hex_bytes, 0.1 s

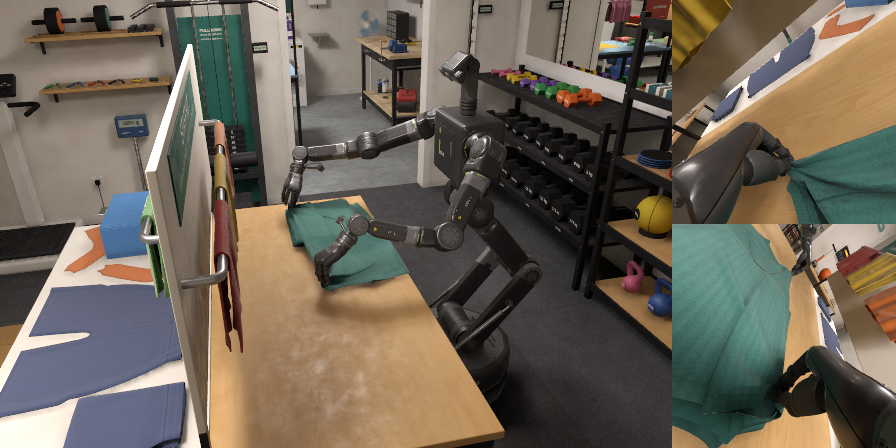R -225 968 2160, -30 95 -8, 3 -7 -100, 0, tips 15 38 125, 21 51 126, 8 51 126, -12 47 122, -27 49 110. L -76 985 1581, -12 99 -3, 90 12 42, 0, tips 14 -49 124, 22 -57 127, 3 -46 125, -12 -47 122, -28 -49 110. Base. Camera 1837, -2 44 90, 100 3 0

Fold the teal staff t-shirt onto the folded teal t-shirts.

7DF807823800800800FFF8008008008008008008008008008008008008008008008037D58327E37FD81AFFF800800800800800800800800800800800800800800800800800800
